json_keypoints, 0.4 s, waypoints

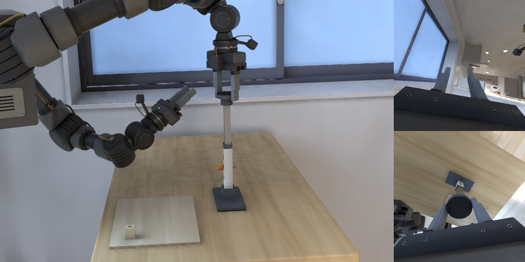R 644 -168 1061, 0 1 -100, 31 -95 -1, 54. L 626 76 1035, 82 3 58, 4 -100 0, 41. Base. Camera -36 -1617 1367, 36 90 -25, 92 -38 -3
{"right": {"points": [643.3, -168.8, 1181.1, 632.2, -132.4, 1061.4, 655.4, -202.7, 1060.8]}, "left": {"points": [528.7, 72.5, 965.4, 627.6, 45.7, 1035.0, 625.4, 106.8, 1034.7]}, "base": [0.0, 0.0, 0.000]}

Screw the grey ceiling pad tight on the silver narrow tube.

{"right": {"points": [643.8, -169.1, 1181.6, 629.8, -124.1, 1062.0, 658.8, -211.5, 1061.2]}, "left": {"points": [528.9, 72.4, 965.1, 627.9, 45.6, 1034.6, 625.7, 106.7, 1034.3]}, "base": [0.1, 0.0, 0.000]}
